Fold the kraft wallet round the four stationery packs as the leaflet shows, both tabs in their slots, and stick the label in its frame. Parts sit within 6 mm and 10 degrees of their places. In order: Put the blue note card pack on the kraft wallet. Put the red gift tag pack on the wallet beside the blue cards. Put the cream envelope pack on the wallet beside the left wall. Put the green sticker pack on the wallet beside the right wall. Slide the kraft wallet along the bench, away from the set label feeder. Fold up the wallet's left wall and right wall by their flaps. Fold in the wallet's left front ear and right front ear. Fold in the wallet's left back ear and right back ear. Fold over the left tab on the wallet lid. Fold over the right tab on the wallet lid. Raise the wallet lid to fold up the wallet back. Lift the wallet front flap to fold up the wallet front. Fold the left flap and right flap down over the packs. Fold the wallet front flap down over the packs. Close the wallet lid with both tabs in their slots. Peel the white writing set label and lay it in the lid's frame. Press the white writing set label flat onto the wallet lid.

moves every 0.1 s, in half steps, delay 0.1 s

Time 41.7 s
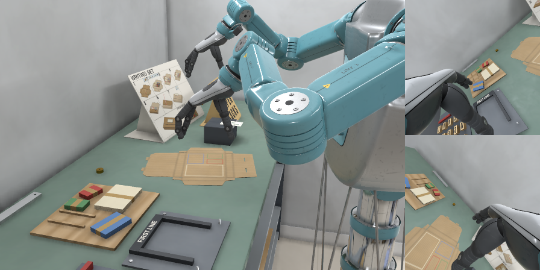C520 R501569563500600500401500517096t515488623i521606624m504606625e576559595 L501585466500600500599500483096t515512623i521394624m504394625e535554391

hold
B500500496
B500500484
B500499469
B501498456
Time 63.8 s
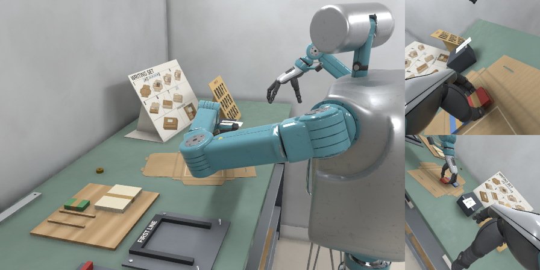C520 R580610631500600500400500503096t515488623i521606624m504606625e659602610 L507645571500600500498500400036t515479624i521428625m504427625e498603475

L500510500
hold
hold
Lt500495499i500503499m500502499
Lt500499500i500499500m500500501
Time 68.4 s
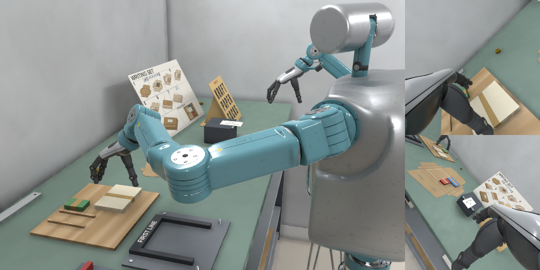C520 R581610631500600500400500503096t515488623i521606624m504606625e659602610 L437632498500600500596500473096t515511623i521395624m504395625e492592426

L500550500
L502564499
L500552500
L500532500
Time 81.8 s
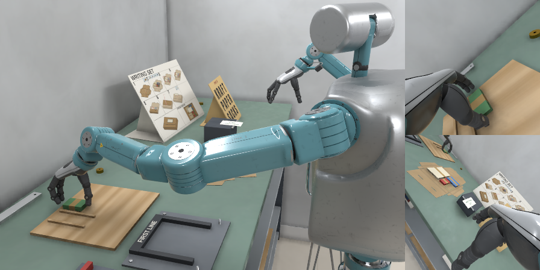C520 R580610631500600500400500503096t515488623i521606624m504606625e659602610 L408644490500600500597500476071t515496625i521410626m504410625e490594440

hold
L500500500
hold
Lt500499500i500501500m500503500
Lt500493500i500507500m500508500
Lt500489500i500510500m500512500
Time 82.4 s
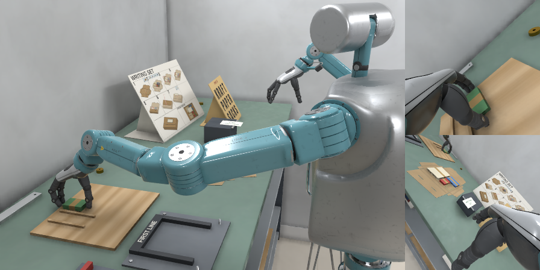C520 R581610631500600500400500503096t515488623i521606624m504606625e659602610 L408645490500600500597500476070t515496625i521410626m504411625e490595440

Lt500489500i500510500m500504500
Lt500495500i500500499m500500499
Lt501500500i500499500m500500499
Lt501496500i500502500m500502500
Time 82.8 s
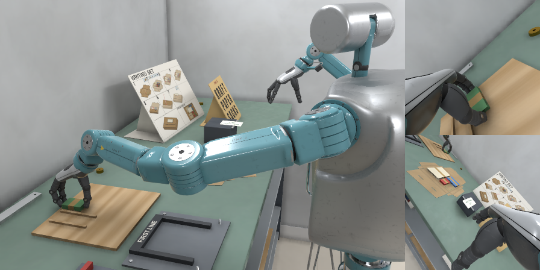C520 R581610631500600500400500503096t515488623i521606624m504606625e659602610 L408645490500600500597500476057t515489625i521417625m504415625e490595440

Lt501493500i500505500m500503500
hold
Lt501490499i500507499m500505499
Li500508499m500505499
Lm500505500
hold
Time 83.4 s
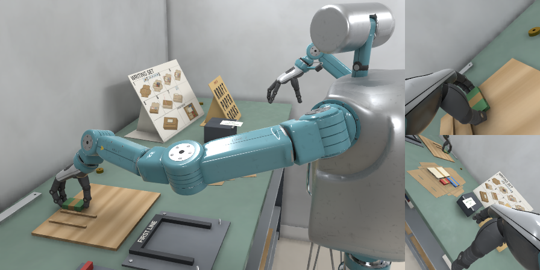C520 R581610631500600500400500503096t515488623i521606624m504606625e659602610 L408645490500600500597500476054t515488625i521419625m504418625e490595440

L500498500
L500476500t500489499
L501452502e495474493
L507444506
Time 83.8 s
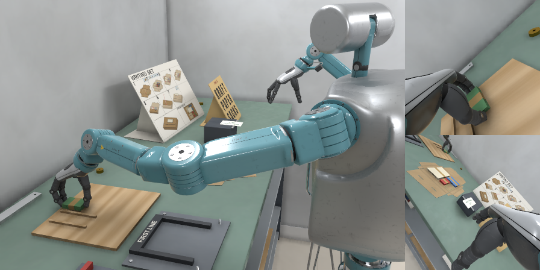C520 R580610631500600500400500503096t515488623i521606624m504606625e659602610 L408643490500600500597500477054t515488625i521419625m504419625e490594440

L516452513
L542472538500498500500
L565488559500496500500
L577498570499496498500
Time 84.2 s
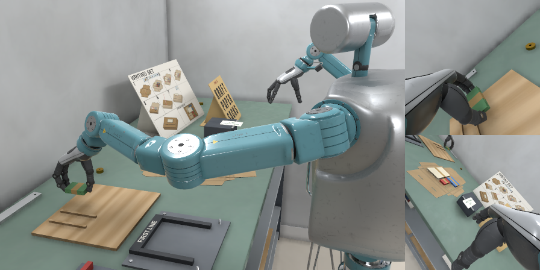C520 R580610631500600500400500503096t515488623i521606624m504606625e659602610 L413633494500600500597500477054t515488625i521419625m504419626e490590438

L578502572499496498500
L578504572500496500500e499506522
L579504569500496500500e499504526
L579502569499496498500
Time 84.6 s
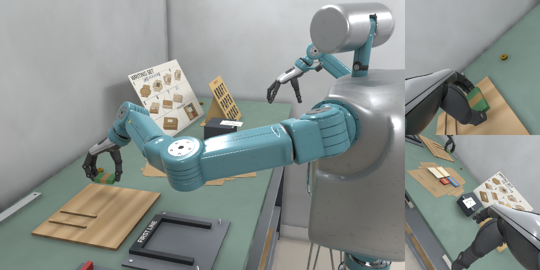C520 R580610631500600500400500503096t515488623i521606624m504606625e659602610 L429633509499600500598501480054t515488625i521419625m504419626e490593440

L578504572499494498500
L578504572
L579504569500496500500
L579502569502496499500e507506555
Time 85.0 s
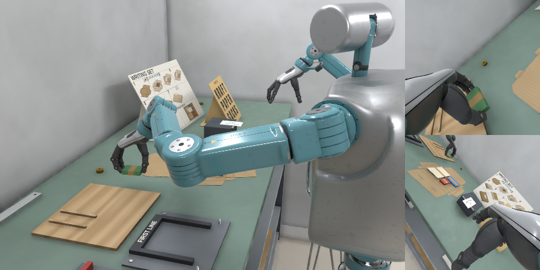C520 R580610631500600500400500503096t515488623i521606624m504606625e659602610 L446634524500600500599500484054t515488625i521419625m504419626e490595450

L577504570e509504559
L577504570504500499500e513506559
L577504570506500498500e516510560
L579502569506500498500e520510561
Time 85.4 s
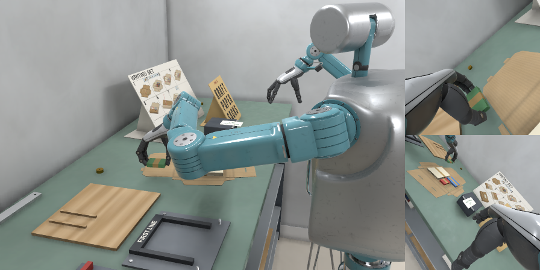C520 R580610631500600500400500503096t515488623i521606624m504606625e659602610 L463635540500600502599500486054t515488625i521419625m504419626e492596462

L579502569506500498500e524508564
L577502570e529506566
L577504570503498501500e535504572
L579504569500494500500e544500578
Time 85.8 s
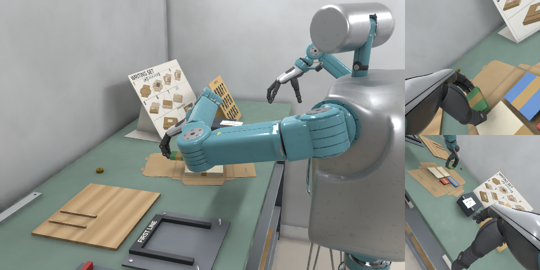C520 R581610631500600500400500503096t515488623i521606624m504606625e659602610 L480635555501600506599500486054t515488625i521419625m504419626e497598476

L577502570500492500500e551496581
L578502572496492501500e562488586
L579504571494492500500e567468588
L579504569494490500500e574452586
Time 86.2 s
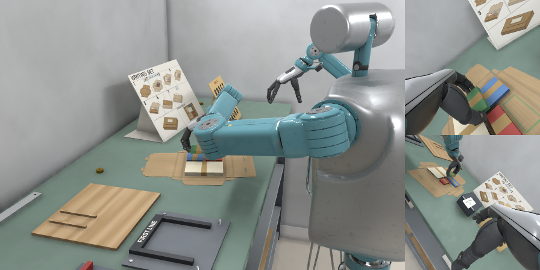C520 R580610631500600500400500503096t515488623i521606624m504606625e659602610 L497636570500600504600500491054t515488625i521419625m504419626e509597494

L570502562494490500500e580450577
L542500538e553468546
L514498514
hold
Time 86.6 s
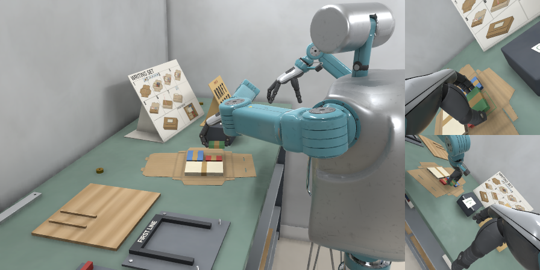C520 R581610631500600500400500503096t515488623i521606624m504606625e659602610 L511637582500600500600500498054t515488625i521419625m504419626e523588509

hold
hold
hold
L499524498
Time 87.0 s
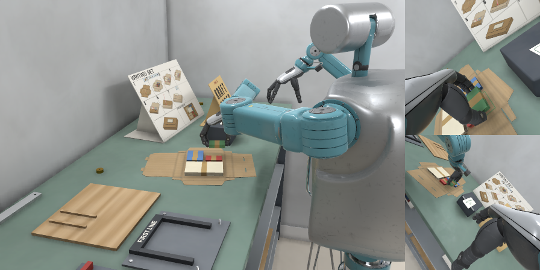C520 R581610631500600500400500503096t515488623i521606624m504606625e659602610 L511637583500600500600500497054t515488625i521419625m504419626e523588509

L502546499500498500500
L502544499
L500528500
L500520500
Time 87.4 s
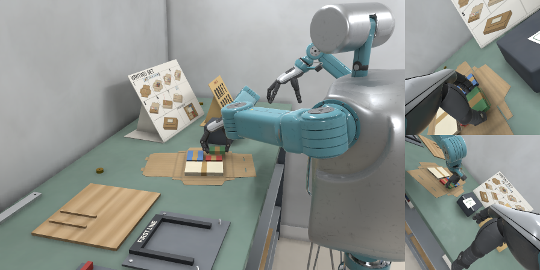C520 R580610631500600500400500503096t515488623i521606624m504606625e659602610 L511644583500600500600500498054t515488625i521419625m504419626e525592509

L500518500
hold
hold
L500504500
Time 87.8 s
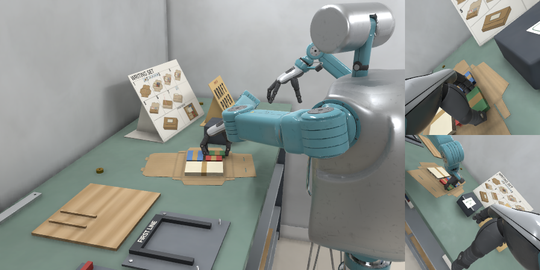C520 R581610631500600500400500503096t515488623i521606624m504606625e659602610 L511647582500600500600500498054t515488625i521419625m504419625e525593509

hold
Lt501492499i499505500m500503499
Lt500497500i500502500m500501500
Lt500501500i500499500m500499500
Lt500501500i500499500m500498500
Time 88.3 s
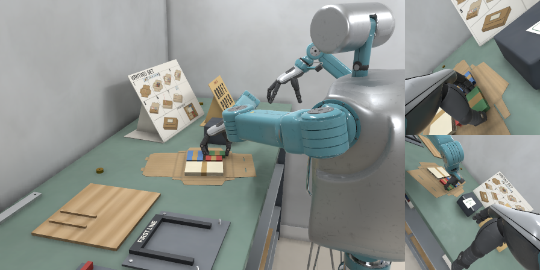C520 R581610631500600500400500503096t515488623i521606624m504606625e659602610 L511647583500600500600500498055t515489625i521419625m504419625e525593509

Lt500502500i500498500m500497500
Lt500502500i500497500m500497500
Lt500505500i500495500m500495500
Lt500505500i500495500m500494501
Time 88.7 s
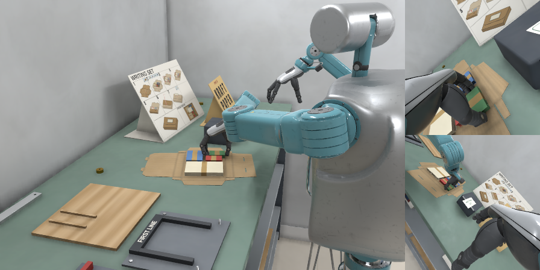C520 R581610631500600500400500503096t515488623i521606624m504606625e659602610 L511647583500600500600500498058t515490625i521417625m504417625e525593509

Lt500505500
Lt500502500i500498500m500495501
L500504500499500503500t500499500i501500500
L502500499500500511500i500501500m500495501
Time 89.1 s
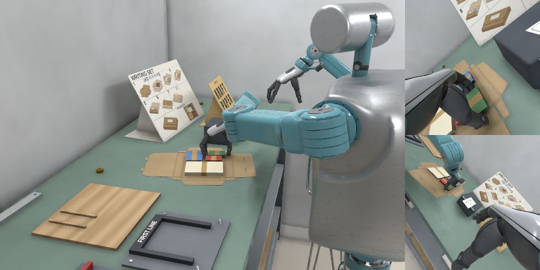C520 R581610631500600500400500503096t515488623i521606624m504606625e659602610 L511647583500600500600500498066t515495625i521412625m504414625e525593509

L504496499501500519500m500496500
L506494500501502525500m500500499
L506494500500502523500t500494500i500503500m500503499
L497498499499500515500t500490500i500506500m500505500
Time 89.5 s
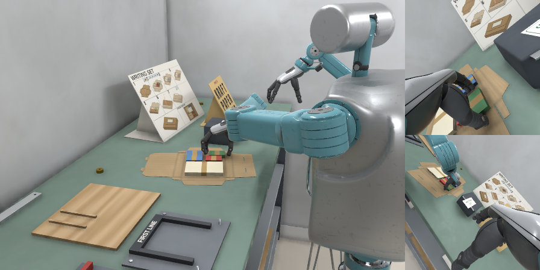C520 R581610631500600500400500503096t515488623i521606624m504606625e659602610 L512645583486599501599514497068t515495624i521413625m504411625e527594510

L489500500t501489500i500507500m500505500
L487502500t500502500i500497500m500501500
L489502500t500506500m500499500
L489500500t500508500m500498500
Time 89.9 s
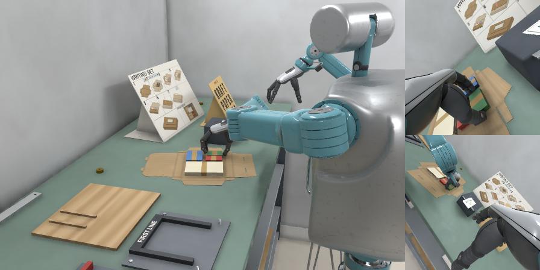C520 R580610631500600500400500503096t515488623i521606624m504606625e659602610 L510645583481598500598519498058t515488625i521417625m504415625e528594511

L491500499t499507500
L498496501t499506500
L506488500
L506474500t499500500
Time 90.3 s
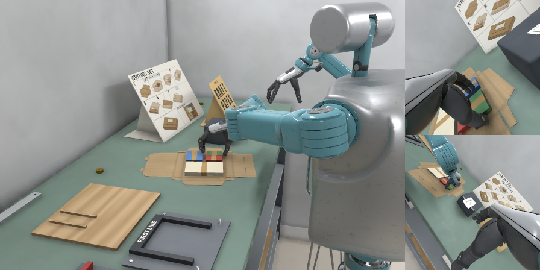C520 R580610631500600500400500503096t515488623i521606624m504606625e659602610 L509644582481598500598519498067t515496625i521413625m504413625e527593510

L504458499t500497500
L500446500e490466502
L500442500e492462501
L500462500
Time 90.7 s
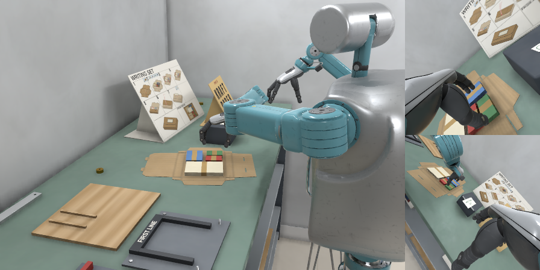C520 R580610631500600500400500503096t515488623i521606624m504606625e659602610 L509635582481598500598519498066t515494625i521413625m504413625e525589511

L502486499
hold
hold
R473504467500492504500 L468496482501516502500
R445510433499486509500 L436490464501530504500
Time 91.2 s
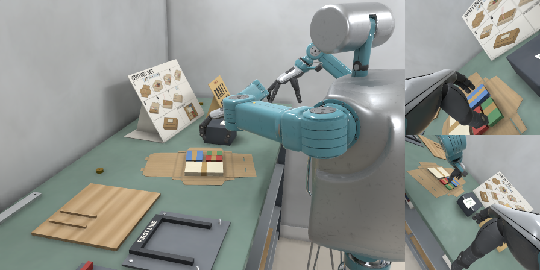C520 R580610631500600500400500503096t515488623i521606624m504606625e659602610 L509631582481598500598519498065t515494625i521413625m504413625e525586511

R431510417500484511500 L418488451502536506500
R434510420500484511500 L421488453502538506500e412488411
R437510421500482511500 L424488456501536504500e423484407
R434512420499482509500 L424490456501536504500e433488405
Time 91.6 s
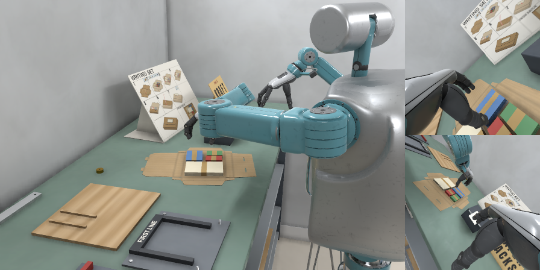C520 R567612615493600499401493492096t515488623i521606624m504606625e651608610 L494629574478597507594523473065t515494625i521413625m504413625e506585494

R432512421497484510500 L423490454501536504500e442492402
R435510422498484511500 L423488454501536504500e454492400
R437510421498484511500 L423486454504536505500e463492401
R435512422498482511500 L423488454504536505500e472492400
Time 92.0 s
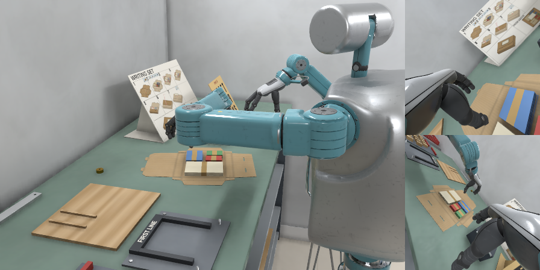C520 R553615598486599497403486479096t515488623i521606624m504606625e639614609 L478626564478597514582526449065t515494625i521413625m504413625e493582473

R433512422495482510500 L421492454503536503500
R435510422495484510500 L422488456503538503500
R435512422495484510500 L423488454505538502500
R435512422495484510500 L423488454505536502500
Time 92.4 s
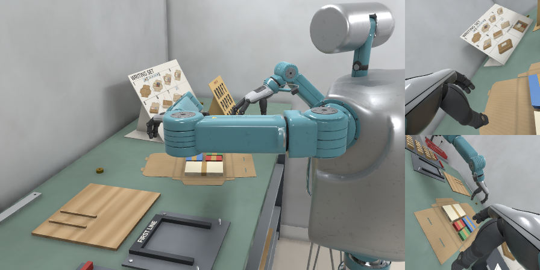C520 R538617580480598493408478468096t515488623i521606624m504606625e625620604 L461624555480595522564530429065t515494625i521413625m504413625e489581453

R436512425497484510500 L427490459505534502500
R440510429497484510500 L433490463505532502500
R440510429495484510500 L455490476503520503500e500488489
R439510427495486510500e445518456 L481496490
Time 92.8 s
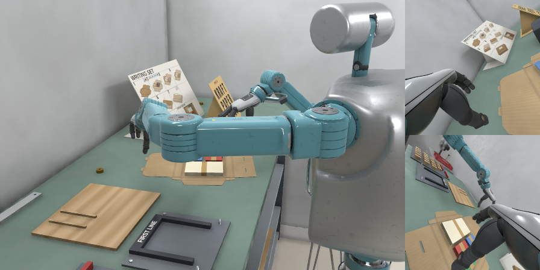C520 R524620563474596487414471457096t515488623i521606624m504606625e611623597 L446622546485594530544533416065t515494625i521413625m504413625e488579443

R460506449496490508500 L497500499500502500500
hold
R499500498
hold
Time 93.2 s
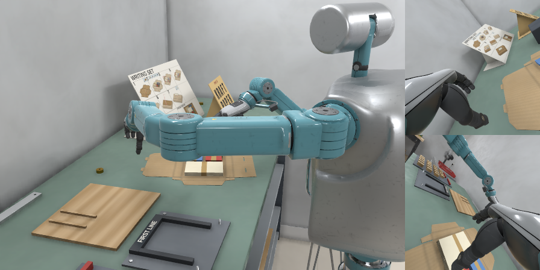C520 R516621552471594483419466452096t515488623i521606624m504606625e604625591 L443621544485594531541534415065t515494625i521413625m504413625e488578443

hold
B500496503
R501500502 B501487510
R501500504 B503477518
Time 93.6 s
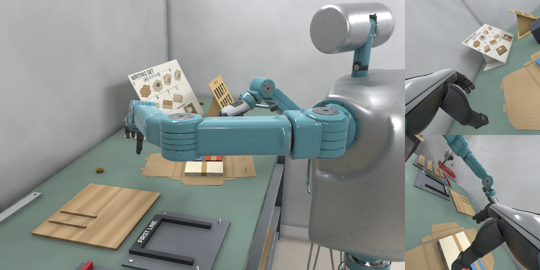C520 R516621552471594483420466451096t515488623i521606624m504606625e604625593 L443621544485594531541534416065t515494625i521413625m504413625e490578443

B504467525
B505458531
B506450537
B507444542
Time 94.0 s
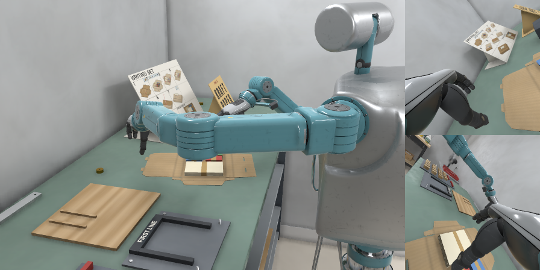C520 R518621557472594481423466446096t515488623i521606624m504606625e603625603 L446621543483594530547534419065t515494625i521413625m504413625e499578446

B508440545
B508437547
B508436549
B509436549
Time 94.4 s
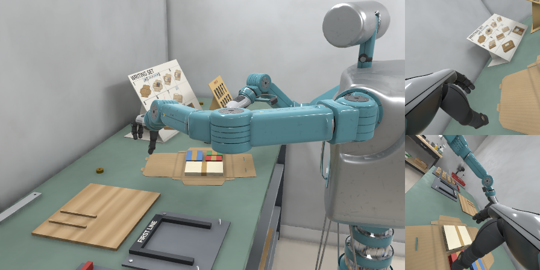C520 R521621567475594477431466436096t515488623i521606624m504606625e599625623 L452621543479594527558534426065t515494625i521413625m504413625e518578454

B509439546
B508443543
B506448540
B505455535
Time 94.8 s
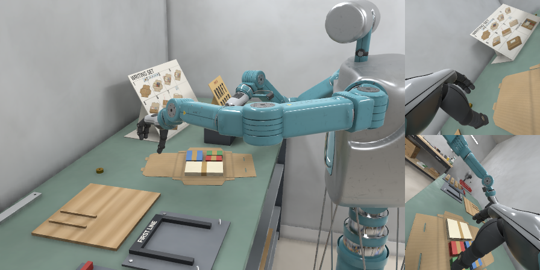C520 R522621577479594473442466426096t515488623i521606624m504606625e591625644 L458621543475594524568534435065t515494625i521413625m504413625e536578464

B504463528
B503472521
B502481514
hold
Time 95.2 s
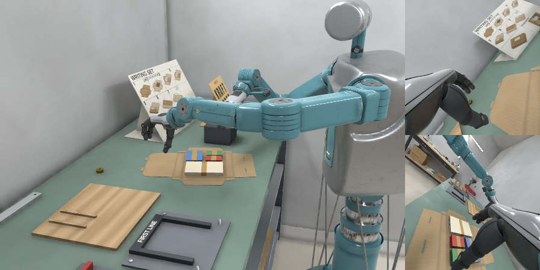C520 R523621583481594471449466421096t515488623i521606624m504606625e585625656 L461621544473594521574534442065t515494625i521413625m504413625e546578472

L499500498
hold
hold
hold
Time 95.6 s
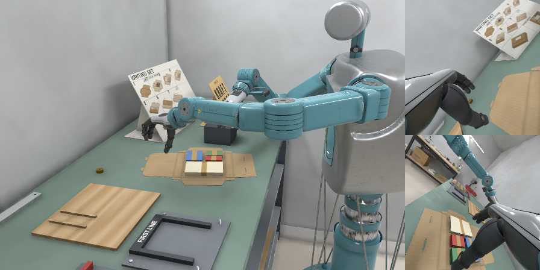C520 R523621583481594471449466421096t515488623i521606624m504606625e584625657 L462621543473594521574534443065t515494625i521413625m504413625e547578473

hold
hold
hold
hold
Lt500501500i499498500m500503499
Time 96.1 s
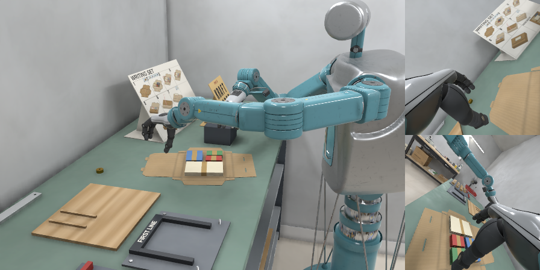C520 R523621584481594471449466421096t515488623i521606624m504606625e584625658 L462621544473594521574534443065t515494625i521413625m504413625e547578473

Lt500506501i498492501m500520492
Lt500512500i496489500m501536475
Lt500516498i495485498m502537460
Lm501522460
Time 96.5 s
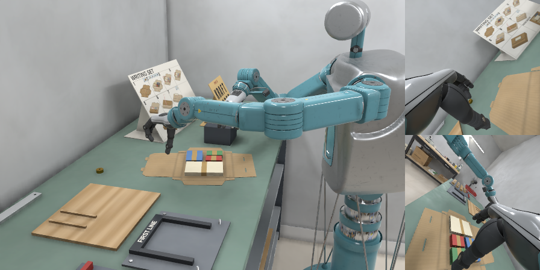C520 R523621584481594471449466421096t515488623i521606624m504606625e584625658 L462621544473594521574534443064t515502625i518404626m505442608e547578473

Lt500508498m501508479
Li499498499m501503492
Lm500500495
Li500499500
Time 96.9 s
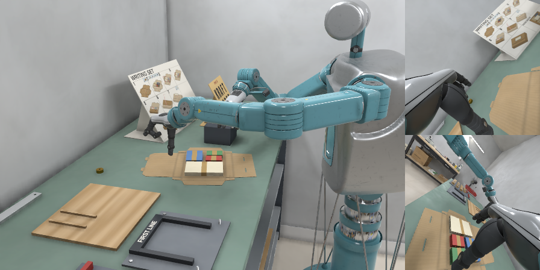C520 R523621584481594471449466421096t515488623i521606624m504606625e584625658 L462621544473594521574534443071t515512623i515395624m506457578e547578473

Lm500499497
hold
hold
Ri499500500m500496500
Ri497500500m500476497
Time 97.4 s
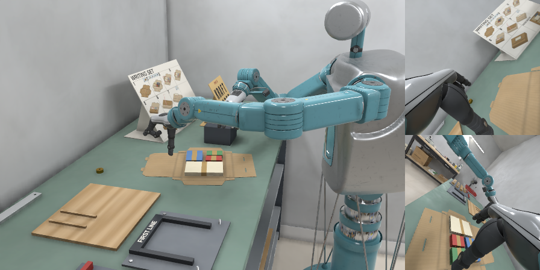C520 R523621584481594471449466421096t515488623i521606624m504606625e584625658 L462621544473594521574534443072t515513623i515394624m506456574e547578473

Ri496500500m501449480
Ri495500500m502445456
Rm502466457
Rm501488473
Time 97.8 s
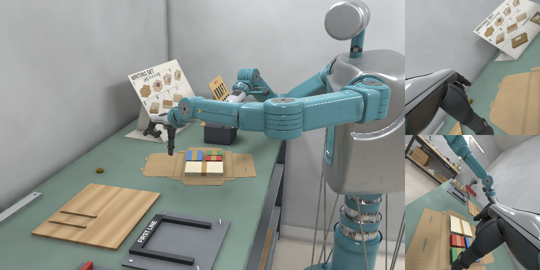C520 R523621584481594471449466421074t515488623i516605624m505549594e584625658 L462621544473594521574534443072t515513623i515394624m506456574e547578473

hold
Rm500499495
hold
Re498490511
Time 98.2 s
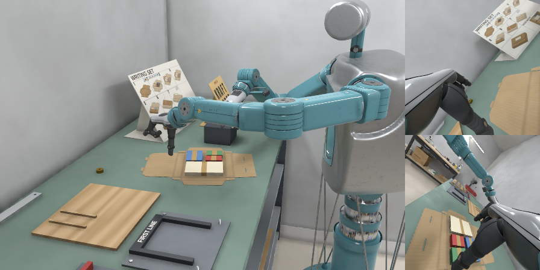C520 R523621584481594471449466421072t515488623i515605624m506544576e584625658 L462621544473594521574534443072t515513623i515394624m506456574e547578473

Re494468536
Re492450552
Re492442554
Re493440550
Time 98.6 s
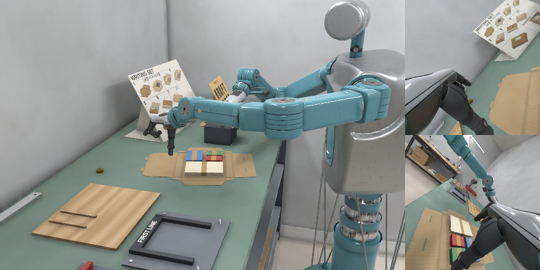C520 R523621584481594472449466421072t515488623i515605624m506544575e583619664 L462621544473594521574534443072t515513623i515394624m506456574e547578473

Re493438543
Re492436537
Re493434532
Re494440525
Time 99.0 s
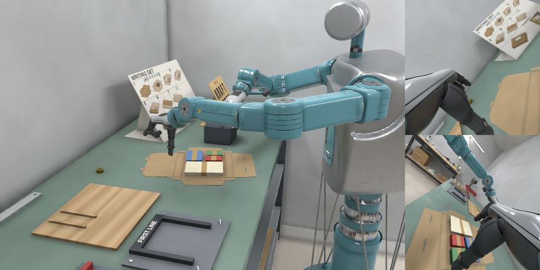C520 R523621584481594472449466421072t515488623i515605624m506544575e581606674 L462621544473594521574534443072t515513623i515394624m506456574e547578473

hold
hold
hold
hold
R500506500i500498501 L500506500t500497501i500501500
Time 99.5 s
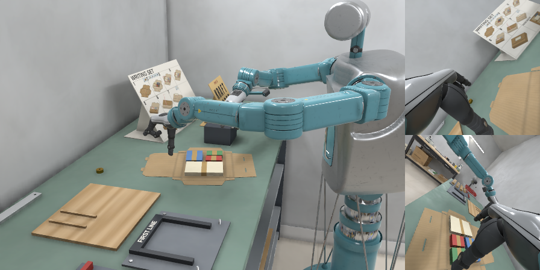C520 R523621584481594471449466421072t515488623i515605624m506544575e581598677 L462621544473594521574534443072t515513623i515394624m506456574e547578473

R500538500500498500500t500506502i500490502 L504538499500498500500t500489502i499506502
R502566499t500511501e513526500 L507566495t500488502i499511502
R500552500500498500500t500511501 L505552496500498500500t500493501i500509501
Rt500510500i500496500 Lt500496500
